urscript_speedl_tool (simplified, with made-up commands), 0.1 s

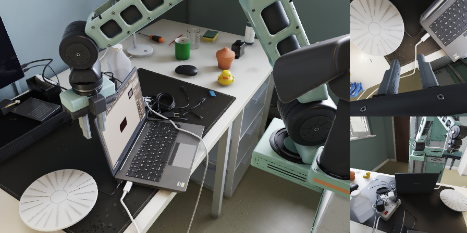R -198 477 589, -5 100 5, 72 0 70, 30. Camera 735, 0 60 80, 100 1 0

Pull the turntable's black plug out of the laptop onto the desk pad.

speedl(in_tool([-0.008, 0.015, 0.106, -0.10, 0.14, 0.69]), a=5)
rq_move(206)
